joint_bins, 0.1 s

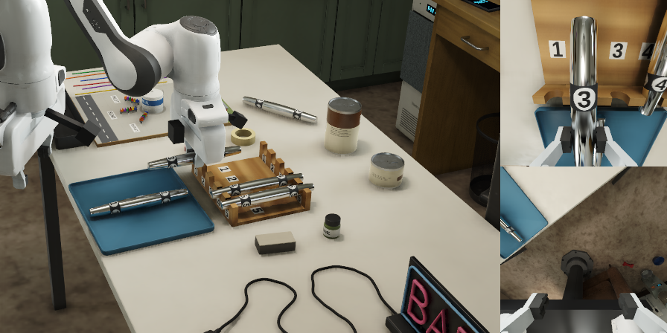R joints 24 10 3 117 -1 53 28, 576 -94 258, 0 0 -100, 0 -100 0, 80. L joints -6 44 13 93 -13 45 48, 744 293 79, -1 0 -100, 57 -82 -1, 24. Camera 1061 -1130 924, -12 85 -51, 98 17 5

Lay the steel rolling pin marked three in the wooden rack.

128 128 128 128 128 128 128 255 130 142 127 102 129 140 124 1
